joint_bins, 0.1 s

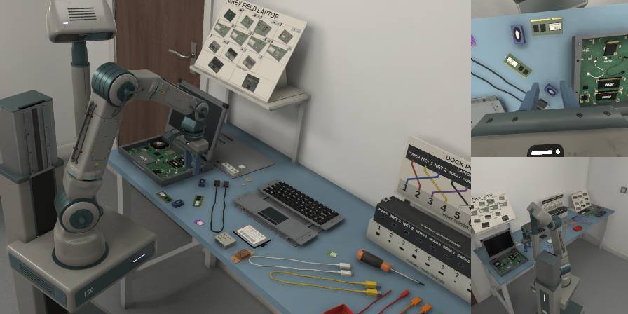R joints -62 13 22 111 -5 56 9, 126 429 84, -1 1 -100, -97 23 1, 38. Torso joints 356. Base. Camera 1124 -801 1013, -49 73 -48, 80 59 8

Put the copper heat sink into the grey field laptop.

139 125 124 131 130 127 112 88 128 128 128 128
